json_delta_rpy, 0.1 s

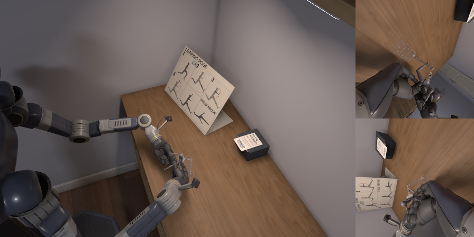R 571 -173 151, 38 93 -1, 45 -19 -87, 36, tips 15 12 125, 15 82 126, 6 43 74, -10 40 66, -21 39 60. L 571 -147 114, -7 -97 22, -24 23 94, 0, tips 16 -38 124, 17 -58 125, 6 -45 63, -10 -42 56, -22 -41 51. Base. Camera 262 -690 1093, 34 58 -74, 86 -52 -1

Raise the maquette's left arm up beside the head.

{"right": {"position": {"x": -6.6, "y": 1.0, "z": 3.9}}}
